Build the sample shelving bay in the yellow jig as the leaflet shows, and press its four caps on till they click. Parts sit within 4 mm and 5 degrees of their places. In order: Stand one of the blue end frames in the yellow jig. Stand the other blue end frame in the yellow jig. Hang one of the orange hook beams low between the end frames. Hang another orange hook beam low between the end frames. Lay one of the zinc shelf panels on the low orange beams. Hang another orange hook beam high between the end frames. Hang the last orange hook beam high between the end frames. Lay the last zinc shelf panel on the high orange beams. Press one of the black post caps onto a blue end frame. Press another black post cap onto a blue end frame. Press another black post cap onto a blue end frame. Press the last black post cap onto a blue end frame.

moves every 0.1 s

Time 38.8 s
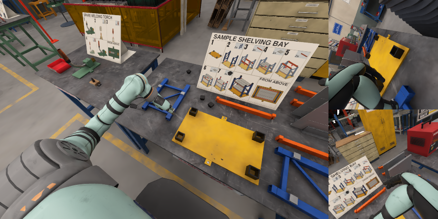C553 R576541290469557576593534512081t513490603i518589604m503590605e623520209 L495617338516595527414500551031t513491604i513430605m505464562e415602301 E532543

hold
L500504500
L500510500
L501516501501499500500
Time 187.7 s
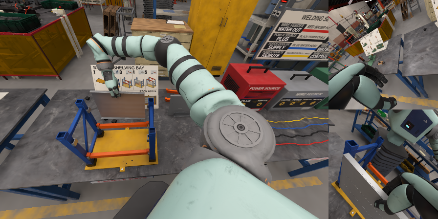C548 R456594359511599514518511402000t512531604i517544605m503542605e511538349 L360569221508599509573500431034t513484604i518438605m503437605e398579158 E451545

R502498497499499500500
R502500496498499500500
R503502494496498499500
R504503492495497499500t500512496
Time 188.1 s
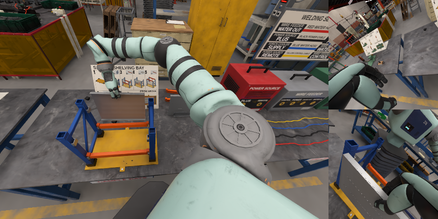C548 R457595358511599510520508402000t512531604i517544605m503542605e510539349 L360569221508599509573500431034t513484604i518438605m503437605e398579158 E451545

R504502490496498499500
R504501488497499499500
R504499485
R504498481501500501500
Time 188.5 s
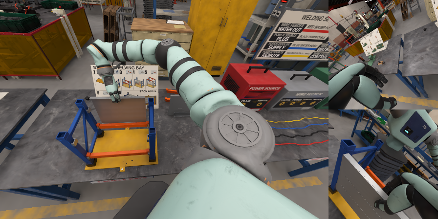C548 R458597353512599506522504403000t512531604i517544605m503541605e512540349 L360569221508599509573500431034t513484604i518438605m503437605e398579158 E451545

R504499476506501502500
R504500471511503503500i500494497m501497498
R504502468513504503500
R505505467514504503500
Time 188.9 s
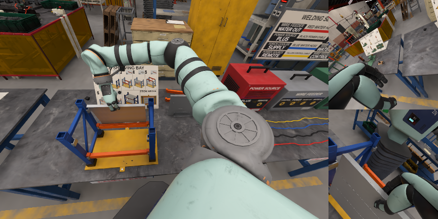C548 R459598341509597521518520404000t512531604i517545605m503541604e519540352 L360569221508599509573500431034t513484604i518438605m503437605e398579158 E451545

R505507468514504503500
R504508468514505502500
R504510470513505501500
R503511474511504502500
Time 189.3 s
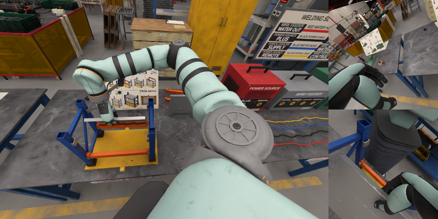C548 R460603329508590543511542410001t512531604i517546605m503542605e519542352 L360569221508599509573500431034t513484604i518438605m503437605e398579158 E451545

R502508480508502502500
R503504487504501501500
R502501493501501500500
hold
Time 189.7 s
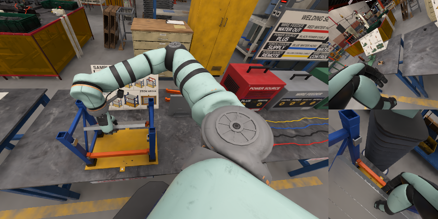C548 R460606323508586551508550414002t511530604i517547605m503542605e516543351 L360569221508599509573500431034t513484604i518438605m503437605e398579158 E451545

hold
hold
R502500495502500500500
R502504490504500500500
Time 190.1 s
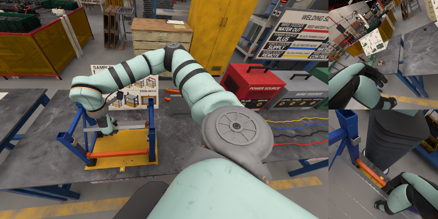C548 R460607323508585552508552415002t511530604i517547605m503542605e516543351 L360569221508599509573500431034t513484604i518438605m503437605e398579158 E451545

R502507485506500500500
R502510481509500501500
R502513481510500501500
R502515482511500501500
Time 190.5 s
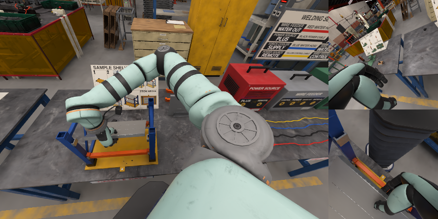C548 R460613315507576565507565424003t511529605i517548605m503542604e509545349 L360569221508599509573500431034t513484604i518438605m503437605e398579158 E451545

R503517483511500501500
R503518484511500501500
R503517486510500501500
R503516488509499501500
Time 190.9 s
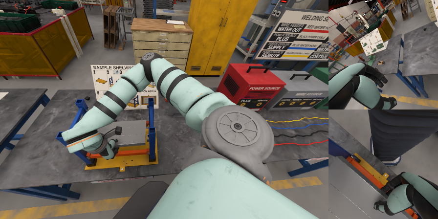C548 R461620310506565576506576435004t511528605i517548606m503542605e499549343 L360569221508599509573500431034t513484604i518438605m503437605e398579158 E451545

R502512491507499501500t503515495i500491497m500497499
R502506493504500500500
R502501495
R502499497
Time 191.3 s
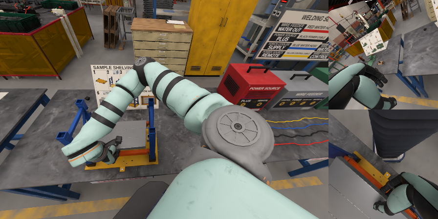C548 R461624308506558581505581442005t511528605i518548606m503542605e494551340 L360569221508599509573500431034t513484604i518438605m503437605e399579158 E451545

hold
hold
R502497496
R502498496500500500500t502512497i500493498m501498499
R501500495502500500500t501504499i500498499m500499499
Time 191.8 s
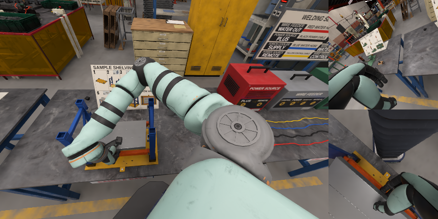C548 R461625308506557582505581442006t511527605i518549606m503543605e494551339 L361569221508599509573500431034t513484604i518438605m503437605e399579158 E451545

R502501495503500500500t500499500i499500500m500501500
R502502495506500501500i499501500
R501503495508500501500t500501500i500499500
R501504496508500501500t500500499i500500499m500499499
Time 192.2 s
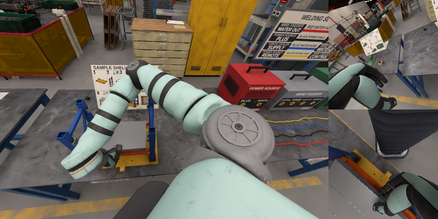C548 R461627307505549587504587451010t511526605i518551606m503546606e489552336 L360569221508599509573500431034t513484604i518438605m503437605e398579158 E451545

R501504496509500501500t500499500i500501500m500500499
R502504496509500501500t500493499i500507499m500510498e483499484
R502504496508500501500t501492500i500510499m500513498e483497483
R501504495505500500500t501496499i500509498m501513497e487498486
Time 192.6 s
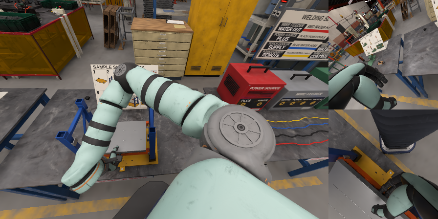C548 R462628305505538592503592462027t512520605i518559605m502558605e482551330 L361568221508599509573500431034t513484604i518438605m503437605e398579158 E451545

R501504494t501500500m501508498e492501490
R502504496m502503499
R502504499i500498500
R502505500i500496501m500495501
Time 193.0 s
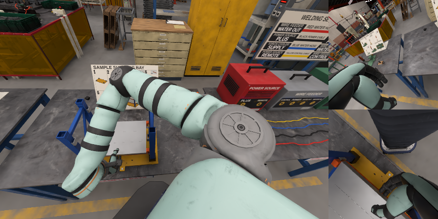C548 R462631304505538593504593462029t512521605i518561604m504563604e480552327 L361569222508599509573500431034t513484604i518438605m503437605e398579159 E451545

R501506500m499495501
R501505499m499495501
R502504498
R502504497i500499500
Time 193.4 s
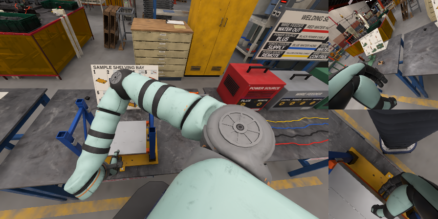C548 R462634303505538593504593462025t512521605i518558605m503558605e480554327 L361569222508599509573500431034t513484604i518438605m503437605e398579159 E451545

R501504496
R502502490
R503498484
R503488480
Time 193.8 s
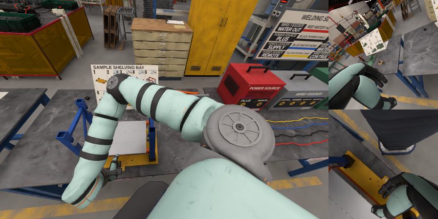C548 R462634297505538593504593462024t512521605i518558605m503557605e478556323 L361569222508599509573500431034t513484604i518438605m503437605e398579159 E451545

R503479480
R503480484
R503486490
R502492495
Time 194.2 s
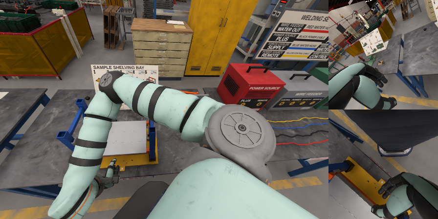C548 R463627291505538592504592462024t512521605i518558605m503557605e475552320 L361569222508599509573500431034t513484604i518438605m503437605e398579159 E451545

hold
hold
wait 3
R501499501
hold
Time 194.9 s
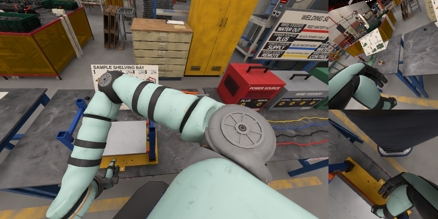C548 R463627291505538593504592462024t512521605i518558605m503557605e474552320 L361569222508599509573500431034t513484604i518438605m503437605e398579159 E451545

R501499501
hold
hold
R502491500t500497500i500503500m500503500
